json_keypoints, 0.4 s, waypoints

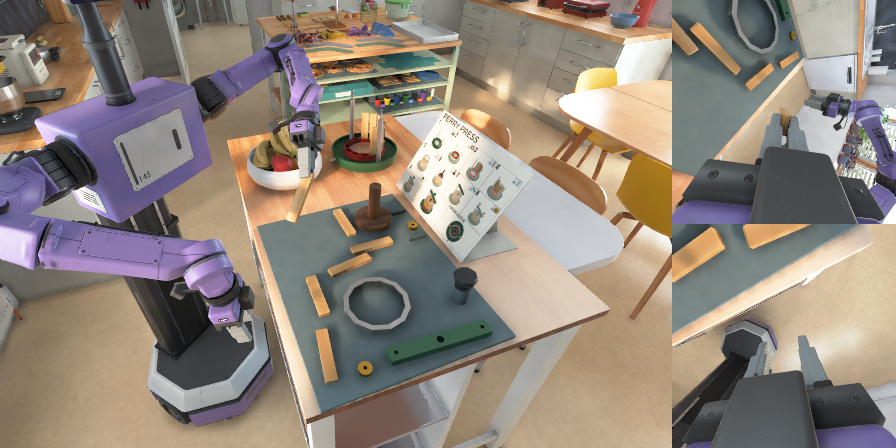R 552 -215 1005, 8 15 -99, 56 -82 -8, 38. L 495 130 1171, 38 -66 -65, 0 -70 71, 11. Base. Camera 959 -533 1674, -39 67 -64, 87 49 -1
{"right": {"points": [542.6, -233.5, 1123.4, 535.5, -191.6, 1007.5, 568.1, -239.3, 1002.7]}, "left": {"points": [449.8, 209.3, 1248.9, 494.8, 119.4, 1181.6, 494.9, 141.2, 1159.6]}, "base": [0.0, 0.0, 0.000]}

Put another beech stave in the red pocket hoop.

{"right": {"points": [542.4, -233.0, 1124.4, 535.3, -191.1, 1008.5, 567.9, -238.8, 1003.7]}, "left": {"points": [450.1, 208.7, 1250.2, 494.6, 123.4, 1177.9, 494.5, 137.6, 1163.8]}, "base": [0.0, 0.0, 0.078]}
